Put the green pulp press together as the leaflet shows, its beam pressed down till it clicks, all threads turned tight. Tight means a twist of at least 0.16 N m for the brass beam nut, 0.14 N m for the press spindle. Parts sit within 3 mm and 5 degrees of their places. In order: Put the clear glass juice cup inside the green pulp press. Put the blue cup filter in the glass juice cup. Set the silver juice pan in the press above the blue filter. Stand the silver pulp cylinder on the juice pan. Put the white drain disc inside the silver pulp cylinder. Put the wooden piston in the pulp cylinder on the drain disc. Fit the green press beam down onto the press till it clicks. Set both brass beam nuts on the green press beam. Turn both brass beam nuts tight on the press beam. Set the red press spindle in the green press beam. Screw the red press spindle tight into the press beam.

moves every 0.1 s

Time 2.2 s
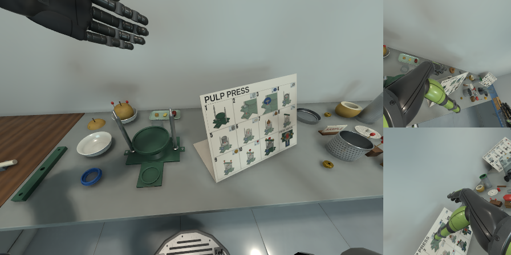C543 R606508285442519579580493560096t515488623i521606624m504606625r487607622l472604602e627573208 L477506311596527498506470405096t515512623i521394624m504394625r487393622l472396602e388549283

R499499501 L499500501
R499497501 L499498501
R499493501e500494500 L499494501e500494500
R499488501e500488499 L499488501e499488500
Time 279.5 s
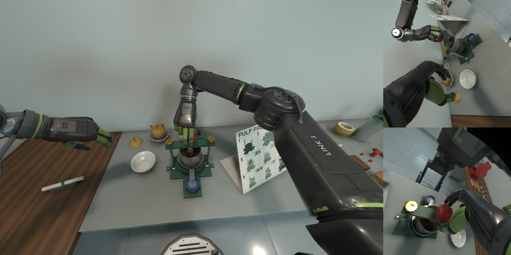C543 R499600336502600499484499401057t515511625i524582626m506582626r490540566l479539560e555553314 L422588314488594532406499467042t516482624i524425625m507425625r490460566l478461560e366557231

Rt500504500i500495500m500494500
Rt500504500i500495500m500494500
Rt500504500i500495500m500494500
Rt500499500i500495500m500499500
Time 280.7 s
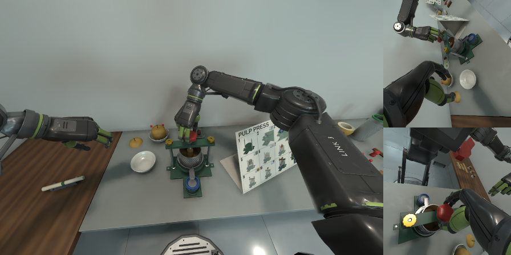C543 R500601337503600500440502420044t515516624i524575625m506576625r490540561l479540555e569553313 L422588314488594532406500467042t516482624i524425625m507425625r490460566l478461560e366557232

R501500500500554501500i499491499r500501497l500500498
R502500500500553500500
R502500500500550500500m500490498r500501498l500501498e535481483
R502500500501546501500e524470483
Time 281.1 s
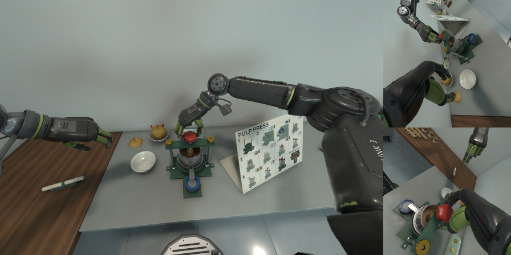C543 R499601337503600499403503477044t515516624i524575625m506576625r490541558l479540553e587548307 L422588315488594532406500467042t516482624i524425625m507425625r490460566l478461560e366557231

R502500500501541501500
R502500499500536500500r500501499l500501499
R502500499500533500500e495464490
R502500499500532500500
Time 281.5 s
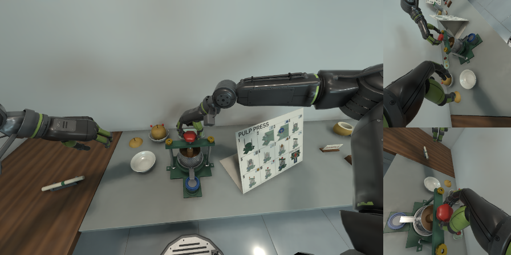C543 R499601337501600500409501541044t515516624i525575625m506576626r490542557l478541551e590533301 L422588315488594532406500467042t516482624i524425625m507425625r490460566l478461560e366557232

R503500499500532500500m500489497r499501499e489477495
R503500499500532499500e492497502
R503500499500534499500e493512509
R503501499500542499500e486514514
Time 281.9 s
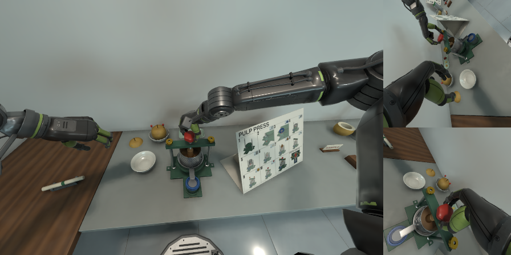C543 R499600337501600500434501575044t515517624i525575625m507576626r490543556l478542551e587529301 L422588315488594532406500467042t516482624i524425625m507425625r490460566l478461560e366557232

R503501499500549499500
R503500498500553499500
R502500498500553499500
R502501498500553499500e449496509
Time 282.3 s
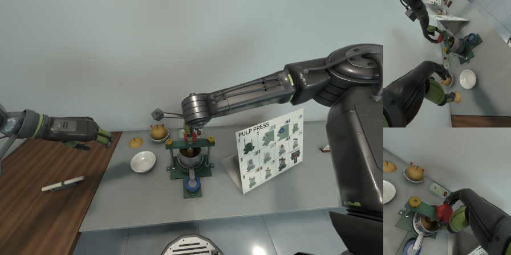C543 R499600338500600501511499599044t516516624i525575625m507576625r490543556l478542551e571529307 L422588314488594532406499467042t516482624i524425625m507425625r490460566l478461560e366557231

R503500498500554499500
R503500498500554499500t499517497i498491498e452500503
R502500498500553500500
R502500498500552500500e463509502
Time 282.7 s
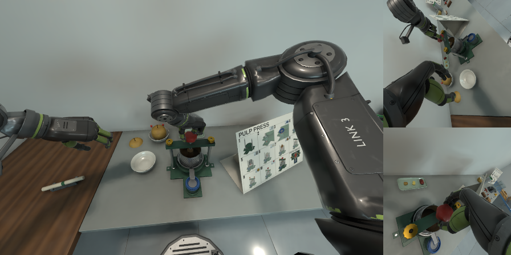C543 R500600338501600502580498561044t516516624i524575625m507575625r490543556l478542551e551529309 L422588314488594532406499467042t516482624i524425625m507425625r490460566l478461560e366557231

R502500498499552500500e466509500
R502499498500552500500e475523505
R502499498500549500500t499514498i499494499m500493498
R502499498500530500500t500505500i500498500m500498500e489512502
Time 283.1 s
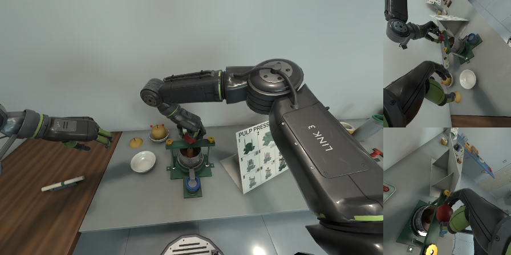C543 R500600337502600501599498487045t515515624i524574625m507575625r490543556l478542551e541537310 L422588314488594532406499467042t516482624i524425625m507425625r490460566l478461560e366557231

R501499498500510500500t501499500i500501500m500501500
Rt501497500i500504500m500503500
Rt500495500i500505500m500505500
Rt499493500i500509500m500508500r500500503l501498502
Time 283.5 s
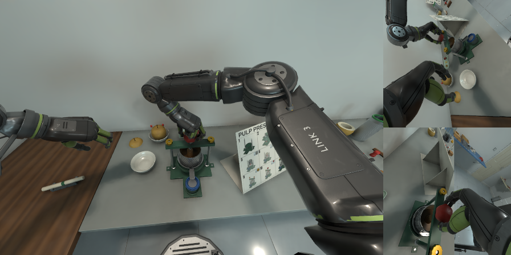C543 R500600337502600501598498479052t516512624i524578625m507578626r490543556l478542551e540537310 L422588314488594532406499467042t516482624i524425625m507425625r490460566l478461560e366557231

Rt499497500i499506500r500499503l501498505
Rr500498507l500499504
Rr500499504l500499503
Rt500501500r500501504l500500502
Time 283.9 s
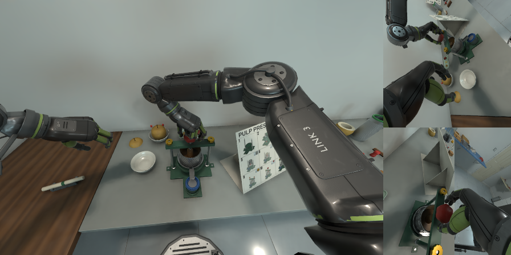C543 R500600337502600501598498479061t515509624i524584625m507584626r490541562l478540556e540537310 L422588314488594532406499467042t516482624i524425625m507425625r490460566l478461560e366557231

Rr500500502
Rr500500502l501500502
hold
R502499499500496500500r500500501l500500502
R502499499500478500500r500499501l500500502
